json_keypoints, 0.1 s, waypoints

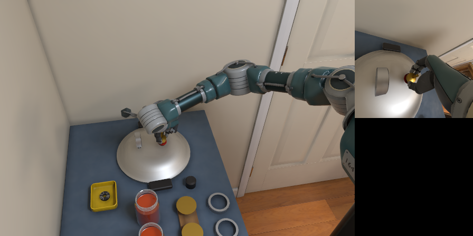R 500 -426 87, 1 0 -100, -52 -85 0, 22, tips 14 27 124, 24 64 125, 6 63 124, -10 43 56, -22 42 51. Base. Camera 584 342 944, -13 -70 -70, -98 18 0
{"arm": {"points": [498.4, -425.3, 207.2, 510.8, -408.1, 87.3, 489.0, -443.6, 87.2], "thumb": [14.2, 26.6, 124.1], "index": [23.5, 63.6, 124.6], "middle": [5.7, 62.7, 124.3], "ring": [-9.9, 43.2, 56.0], "little": [-21.8, 41.7, 50.6]}, "base": [0.0, 0.0, 0.000]}

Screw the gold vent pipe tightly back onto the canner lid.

{"arm": {"points": [499.3, -426.6, 205.2, 506.5, -413.9, 85.3, 493.3, -437.8, 85.1], "thumb": [14.2, 27.6, 124.1], "index": [23.5, 62.6, 124.6], "middle": [5.7, 61.7, 124.3], "ring": [-10.0, 43.1, 55.9], "little": [-21.1, 40.8, 51.1]}, "base": [-0.1, 0.0, -0.001]}
